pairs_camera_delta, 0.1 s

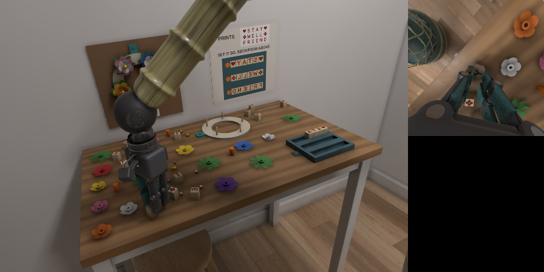R -117 155 627, 10 88 46, -78 -22 59, 19. Base. Camera 1235, -9 -88 -46

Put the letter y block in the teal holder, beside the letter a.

position x=+4 y=-26 z=-9 rotation rx=-0.1 ry=-1.3 rz=-0.7 grip=-8
